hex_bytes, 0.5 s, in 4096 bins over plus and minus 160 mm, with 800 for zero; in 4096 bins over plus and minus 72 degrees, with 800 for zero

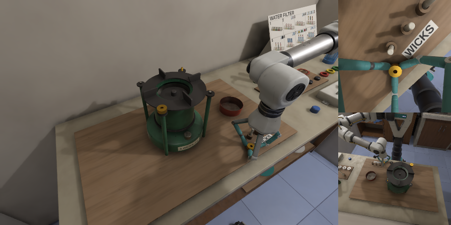R 260 528 335, -1 100 0, 60 0 -80, 20, tips 0 -16 167, 16 9 167, -13 8 166. Camera 1322, -3 69 72, 100 5 0

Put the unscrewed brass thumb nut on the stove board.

8038007D67FE7FE7DFDBC80075B84A8C986C86375C85A857
